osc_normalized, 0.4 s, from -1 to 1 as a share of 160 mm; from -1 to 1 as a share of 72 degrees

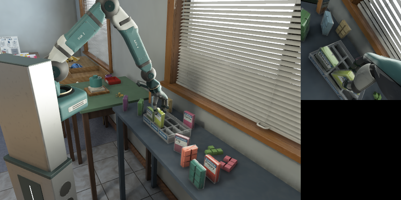R 414 -340 112, -25 -2 -97, 85 -48 -21, 19, tips 15 27 124, 22 63 125, 4 60 125. Base. Camera -582 -727 643, 84 37 -39, 41 -91 2

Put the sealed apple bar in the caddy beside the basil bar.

[0.000, -0.003, -0.129, 0.000, 0.000, 0.000, 0.91, 0.004, -0.037, 0.016, 0.003, 0.022, 0.013, 0.004, 0.011, 0.006, 0.000, 0.000, 0.000]
